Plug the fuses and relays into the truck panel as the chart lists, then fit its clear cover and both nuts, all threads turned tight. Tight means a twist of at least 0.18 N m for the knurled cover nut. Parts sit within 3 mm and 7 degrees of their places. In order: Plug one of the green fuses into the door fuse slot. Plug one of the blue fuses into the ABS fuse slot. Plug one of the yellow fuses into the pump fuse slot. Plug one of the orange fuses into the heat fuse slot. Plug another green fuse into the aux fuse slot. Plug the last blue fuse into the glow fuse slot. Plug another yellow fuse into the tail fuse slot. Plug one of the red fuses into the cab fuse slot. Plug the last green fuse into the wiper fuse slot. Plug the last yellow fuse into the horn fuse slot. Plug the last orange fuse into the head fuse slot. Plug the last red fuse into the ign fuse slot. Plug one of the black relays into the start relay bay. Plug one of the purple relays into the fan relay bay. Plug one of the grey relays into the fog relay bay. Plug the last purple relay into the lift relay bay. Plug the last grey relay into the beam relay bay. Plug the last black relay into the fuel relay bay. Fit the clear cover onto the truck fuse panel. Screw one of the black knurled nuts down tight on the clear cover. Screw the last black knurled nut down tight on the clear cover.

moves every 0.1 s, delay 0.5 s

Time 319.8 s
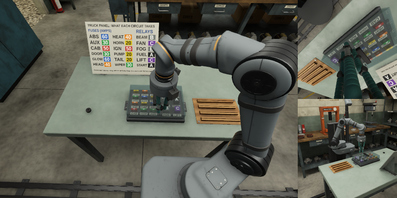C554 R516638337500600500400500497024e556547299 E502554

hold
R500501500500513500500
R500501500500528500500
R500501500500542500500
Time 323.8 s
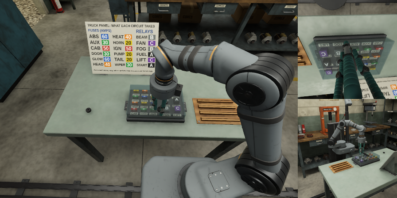C554 R516641337500600500423500436036e555552296 E502554

R500494500500472499500
R499498500500460499500
R499499500500450500500
R500500500499445500500
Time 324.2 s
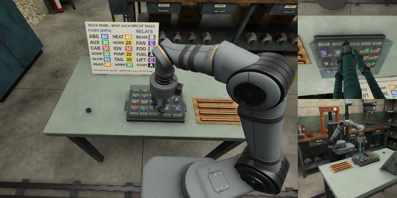C554 R516640337500600500425500434037e555552296 E502554

R501500500499444500500
R500500500500444500500
R500500500500444500500
R500500500500444499500e499500501
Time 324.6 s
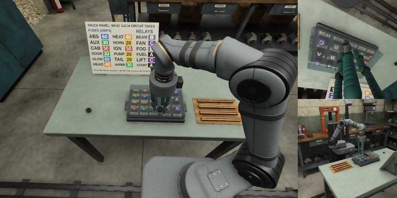C554 R515637337501600500465501406037e556550296 E502554

R500500501500444499500
R500500500499444500500
R500500500499444500500
R500500500500444500500
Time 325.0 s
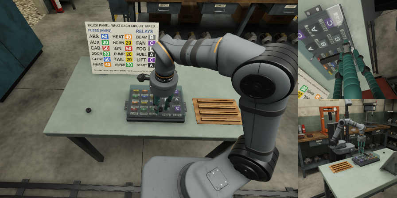C554 R515637336500600500546500411037e556548297 E502554

R500500500500444500500
R500500500500444499500
R500500500500444499500
R500500500499444500500
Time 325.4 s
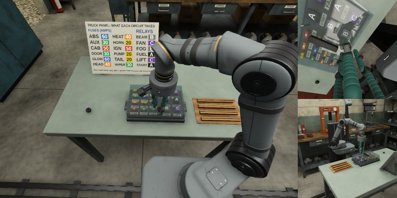C554 R515637337500600500597500475037e556547298 E502554

R500500500499444500500
R500500500500444499500
R500500500500444499500
R500500500500444499500
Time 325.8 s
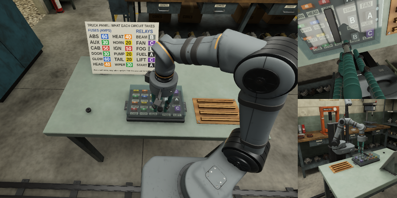C554 R515637337501600501583499556037e557546299 E502554

R500500500499444500500
R500500500499444500500
R500501500500446499500
R500502500500455499500
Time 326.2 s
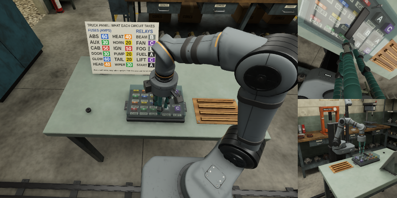C554 R515637337500600501514499599037e557545299 E502554

R500504500500466500500
R500508500500481500500
R501511500500494500484
R500508500
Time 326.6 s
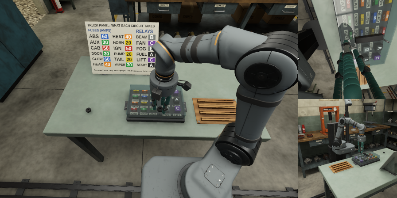C554 R515637337500600500436500577037e557544300 E502554

R500503500
hold
hold
hold
